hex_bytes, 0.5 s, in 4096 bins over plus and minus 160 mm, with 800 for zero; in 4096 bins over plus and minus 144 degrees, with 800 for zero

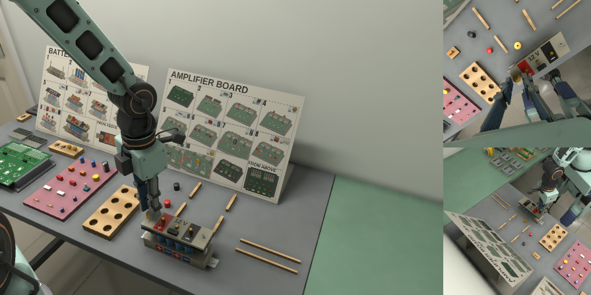R -153 557 526, 0 100 0, 69 0 -73, 26. Base. Camera 675, 1 59 80, 100 -2 0

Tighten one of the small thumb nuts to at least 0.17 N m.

7FE801805802801491D04800800800
